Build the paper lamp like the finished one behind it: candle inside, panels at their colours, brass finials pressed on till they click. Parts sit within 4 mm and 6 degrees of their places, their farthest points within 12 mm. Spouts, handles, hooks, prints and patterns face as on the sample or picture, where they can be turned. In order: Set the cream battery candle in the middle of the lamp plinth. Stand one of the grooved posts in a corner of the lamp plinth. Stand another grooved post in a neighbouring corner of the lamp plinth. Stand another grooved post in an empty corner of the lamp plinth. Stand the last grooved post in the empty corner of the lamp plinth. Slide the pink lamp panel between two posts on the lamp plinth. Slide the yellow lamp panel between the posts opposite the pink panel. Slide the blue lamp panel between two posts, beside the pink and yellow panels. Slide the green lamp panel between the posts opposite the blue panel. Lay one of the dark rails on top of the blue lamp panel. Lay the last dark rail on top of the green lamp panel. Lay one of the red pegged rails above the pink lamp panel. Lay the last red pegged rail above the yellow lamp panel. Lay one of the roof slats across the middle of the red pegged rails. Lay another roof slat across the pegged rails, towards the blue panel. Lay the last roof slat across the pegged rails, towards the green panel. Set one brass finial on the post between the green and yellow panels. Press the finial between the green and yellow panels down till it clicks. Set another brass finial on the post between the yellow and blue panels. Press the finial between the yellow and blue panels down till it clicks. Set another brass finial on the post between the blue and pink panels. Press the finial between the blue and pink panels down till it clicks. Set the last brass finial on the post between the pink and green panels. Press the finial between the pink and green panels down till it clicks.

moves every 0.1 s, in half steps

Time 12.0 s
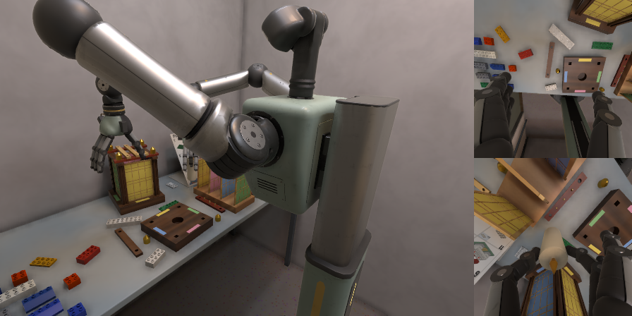C522 R456603506499600500510500401036t500472645i523581644m500526646r477581644e526509521 L411580430501600499564500577126t500576645i523426647m500426647r477426647e433492360

R560446452498484498500 L486538450
R546446450498486498500e526452490 L492532466
R536446448500486498500e518446478 L496522482
R524448444500486498500e506458474 L500510492
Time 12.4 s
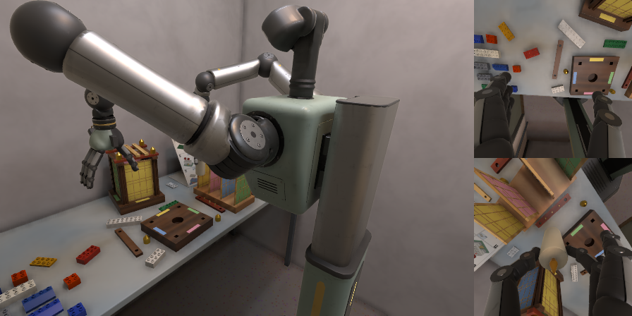C522 R466592495500600500521500402036t500472645i523581644m500526646r477581644e534499520 L408587422500600500564500577126t500576645i523426647m500426647r477426647e431497352

R514448440498488498500e498468472 L502502498
R502450438498488498500
R490450436498486500500
R480450434500484500500e480460440
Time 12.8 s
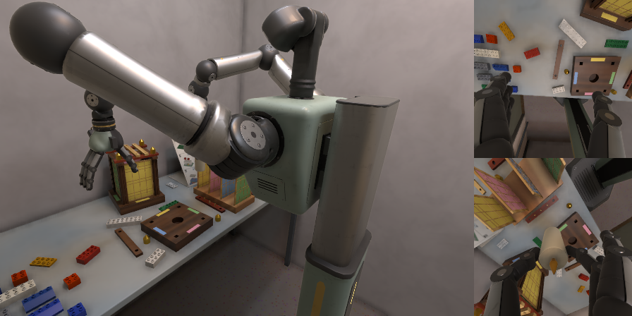C522 R466581482501600499531499405036t500472645i523581644m500526646r477581644e532492513 L408587422500600500564500577126t500576645i523426647m500426647r477426647e431497352

R474454436500486498500e476458430
R472462438500486500500e470474438
R470474444498488500500e468490452
R472490450498490500500e468500456
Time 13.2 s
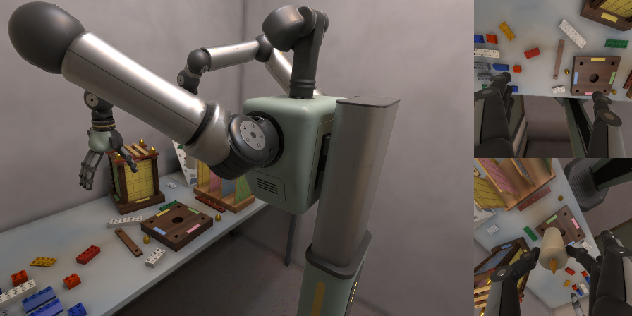C522 R459573468502600499541499409036t500472645i523581644m500526646r477581644e526485500 L408587421500600500564500577126t500576645i523426647m500426647r477426647e431497352

R476504454498490500500
R478518458500490500500
R480532462500490500500
R484550466500490502500
